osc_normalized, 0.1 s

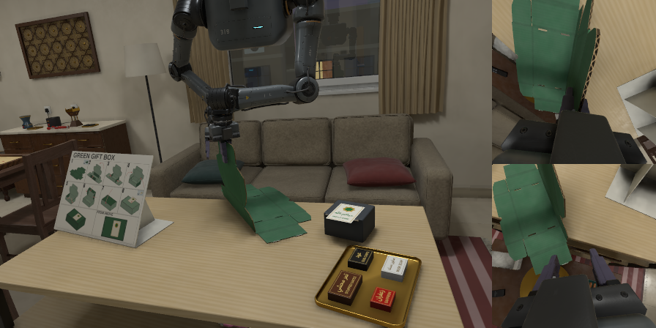R 138 -154 161, 57 15 -81, 41 -90 13, 60. L 362 -12 215, 0 0 -100, 61 -79 0, 7. Base. Camera 1462 448 545, -90 -32 -29, -31 95 -10

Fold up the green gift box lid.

[0.000, 0.000, 0.000, 0.000, 0.000, 0.000, -0.27, 0.037, 0.041, -0.001, 0.001, 0.000, 0.169, 0.99, 0.000, 0.000, 0.000]
